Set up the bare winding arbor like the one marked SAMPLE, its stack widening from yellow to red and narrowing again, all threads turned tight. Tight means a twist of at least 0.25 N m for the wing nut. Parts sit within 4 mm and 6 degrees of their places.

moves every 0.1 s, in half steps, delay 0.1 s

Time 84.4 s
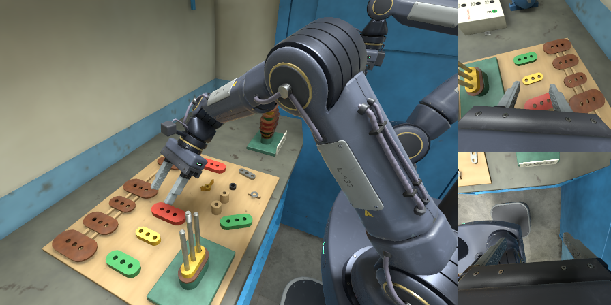C534 R597564430500600500544500590110e666515394 L457603356448574458438501578057e523519324

L454518501503540497500
L456518502503538497500
L456520500503538497500
L456518500502538499500
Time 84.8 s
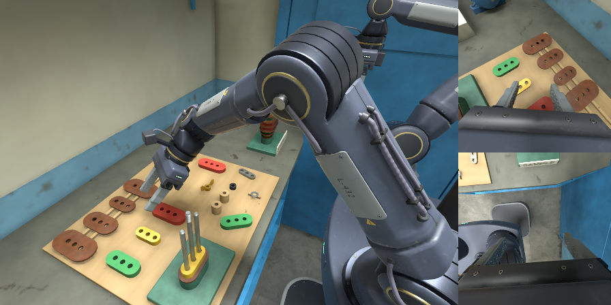C534 R597564430500600500544500590110e666515394 L447608357440576476463501593061e519520318

L454518499502538499500
L455518497501538496500
L455516497501538496500
L455516497501538498500
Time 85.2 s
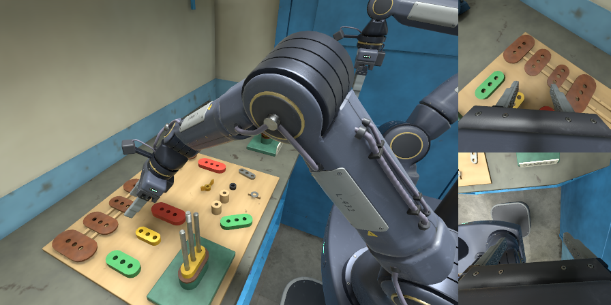C534 R597564430500600500544500590110e666515394 L437612357438578494490500600061e515522311

L456516496501538498500
L452514494501540496500
L452514494501540496500
L454512493499538498500
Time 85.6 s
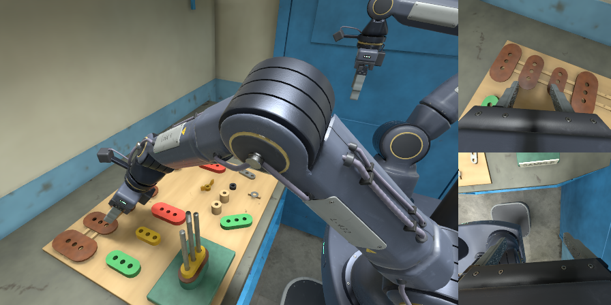C534 R597564430500600500544500590110e666515394 L427616357441580511519500598061e508527303

L462508495499534498500
L472504496501528498500
L485500496500516500500
hold
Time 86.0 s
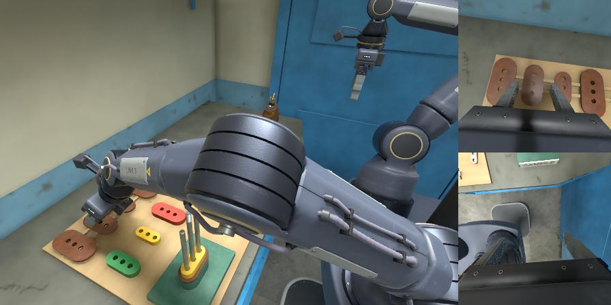C534 R597564430500600500544500590110e666515394 L419618356447581525542500591061e501536293

hold
hold
L502508499
L504518499
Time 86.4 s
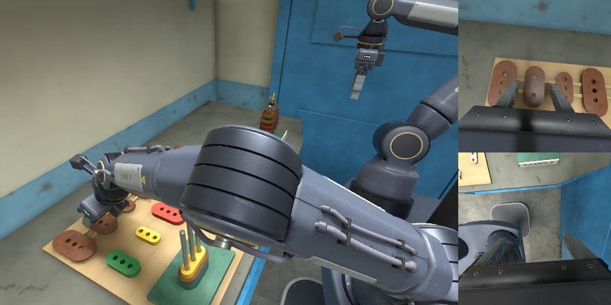C534 R597564430500600500544500590110e666515394 L418618356447581526544500590061e501537292

L504528499
L502530501
L502528501
L502518499502500501479
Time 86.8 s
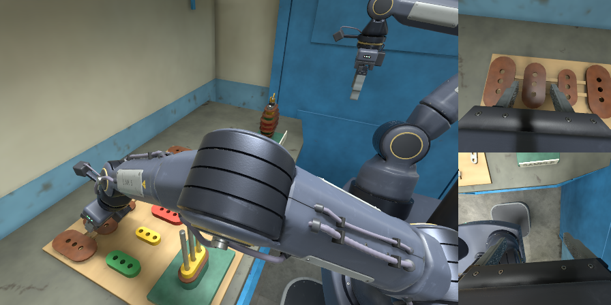C534 R597564430500600500544500590110e666515394 L418624356447581526544500590061e499539294

L502510499
L501504498
hold
hold
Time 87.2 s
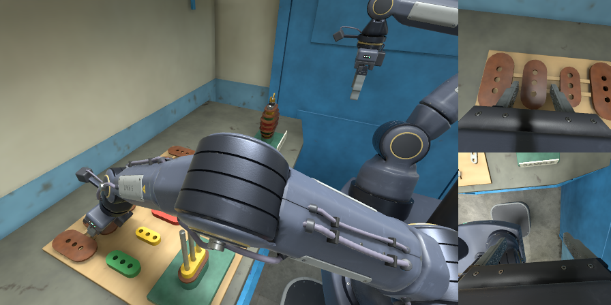C534 R597564430500600500544500590110e666515394 L418627356447581526544500590060e499540294

hold
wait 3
L503488497500496500500
L507472496500490500500
L522452490500478500500
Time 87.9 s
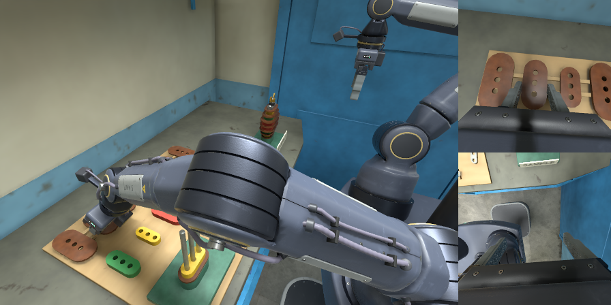C534 R597564430500600500544500590110e666515394 L418626356447581526543499590049e499539294

L534438483498468499500
L543430479498462499500e549438516
L546432476500460500500
L549436475500462500500
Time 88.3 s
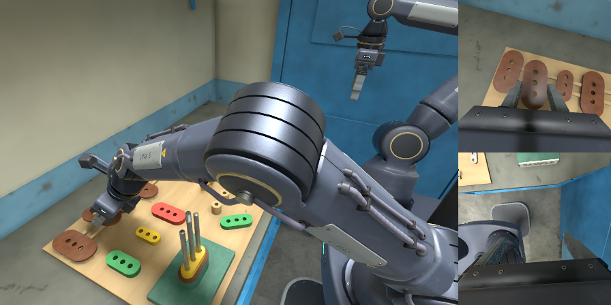C534 R597564430500600500544500590110e666515394 L424614353443581514524500597049e507528298

L551436475500462500500
L553434474498460499500
L554438472498460499500
L553440474500462500500
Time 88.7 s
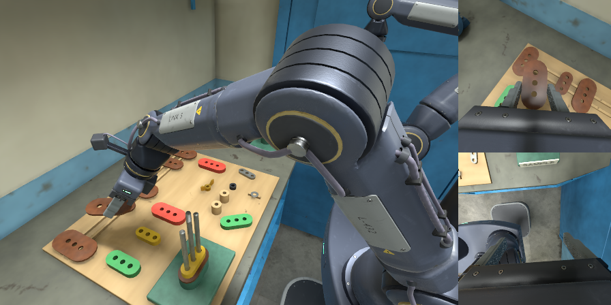C534 R597564430500600500544500590110e666515394 L435601347441581497495500600049e518517299

L556440472500462500500
L559440469499460498500
L559444469499460498500
L561448470500462500500
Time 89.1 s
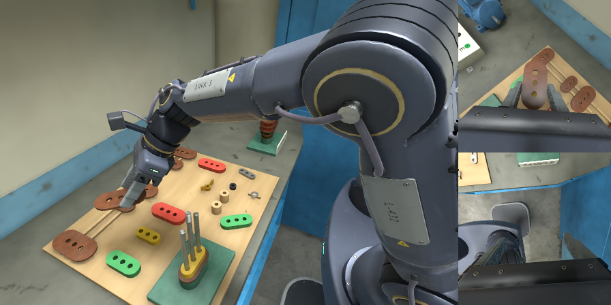C534 R597564430500600500544500590110e666515394 L446588342444581481467500594049e527511298

L565450469500460500500
L566454467499460498500
L568460465499462498500
L571470464500462500500
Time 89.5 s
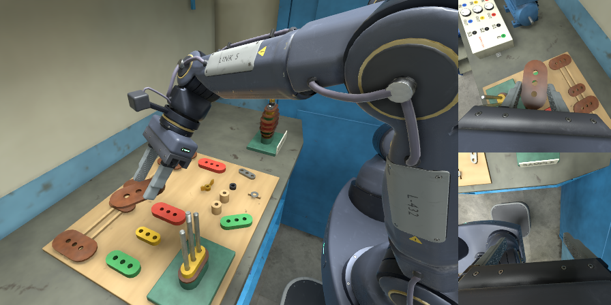C534 R597564430500600500544500590110e666515394 L460577335452581466442500581049e534507296

L573478463500460500500
L571494464499460498500
L566510467499462498500
L551518475498466499500
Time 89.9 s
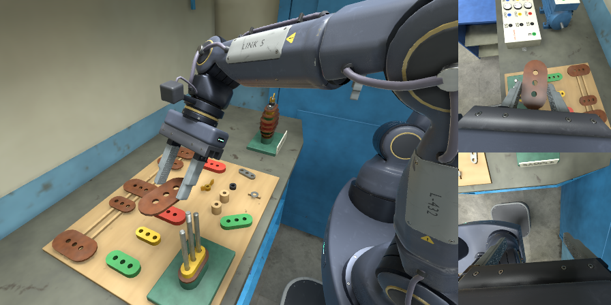C534 R597564430500600500544500590110e666515394 L474573328463581454421499562049e539505293

L531516486500472500500
L514510494501484498500
hold
hold
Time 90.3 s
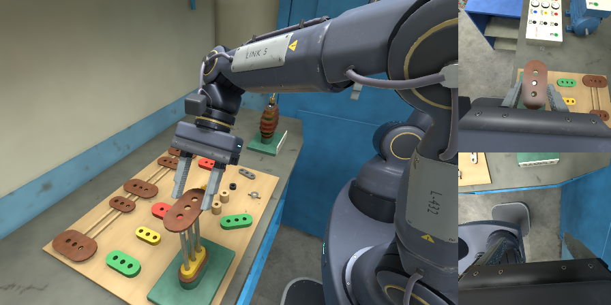C534 R597564430500600500544500590110e666515394 L482576324474581447411500545049e539505294

hold
L501502498
L501506498
L502510501
L502512501
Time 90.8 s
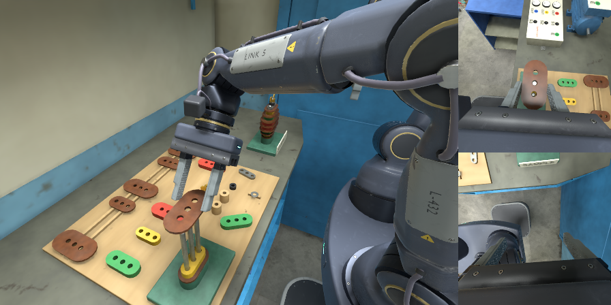C534 R597564430500600500544500590110e666515394 L482577324474581447410500545049e539505294

hold
hold
hold
L502514499
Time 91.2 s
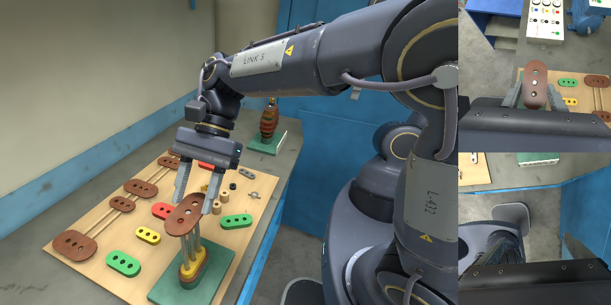C534 R597564430500600500544500590110e666515394 L482579324474581447410500545049e539505294

L502526499
L500532500
L500536500
L502552501
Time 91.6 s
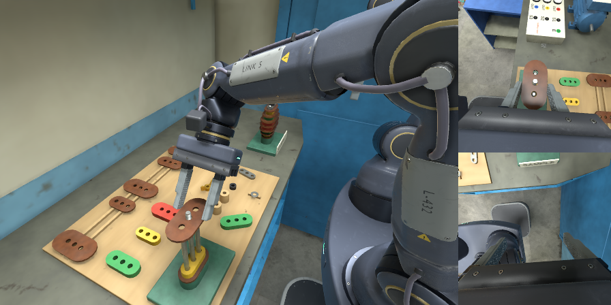C534 R597564430500600500544500590110e666515394 L482583324474581447410500545049e537505295

L502566499
L502574499
L502572501
L500574500
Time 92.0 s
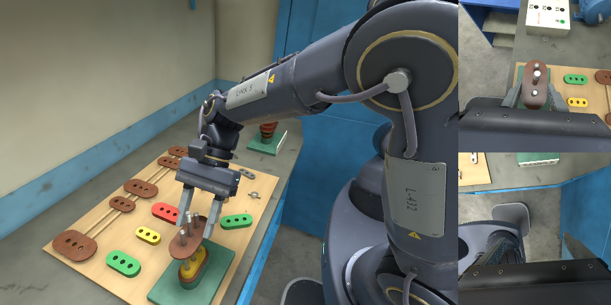C534 R597564430500600500544500590110e666515394 L482596324474581447410500545049e533508299

L502570501
L502552501
L502530499500502500514
L502512501
